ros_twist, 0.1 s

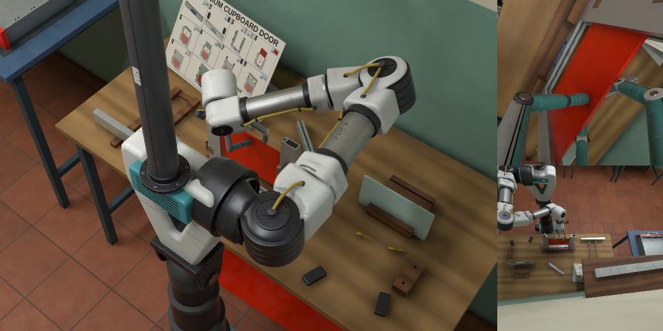R 374 128 239, 32 -1 -95, 95 -1 32, 28, tips 0 7 192, 22 16 200, -21 16 200. Base. Camera -484 -554 1569, 48 38 -79, 62 -79 0

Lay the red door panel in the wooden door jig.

twist: {linear: {x: 0.005, y: 0.006, z: -0.087}, angular: {x: 0.00, y: 0.00, z: 0.00}}
gripper: {position: 0.037}
thumb: {thumb_x: 0.000, thumb_y: 0.000, thumb_z: 0.000}
index: {index_x: 0.000, index_y: 0.000, index_z: 0.000}
middle: {middle_x: 0.000, middle_y: 0.000, middle_z: 0.000}
cmd_vel: {linear: {x: 0.000, y: 0.000}, angular: {z: 0.00}}
